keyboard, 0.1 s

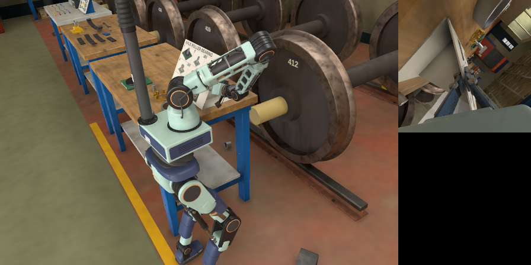R -37 776 1626, -58 22 78, -76 -49 -42, 3. Base. Camera 1730, -5 55 84, 100 9 0

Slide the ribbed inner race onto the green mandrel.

> d1 x3
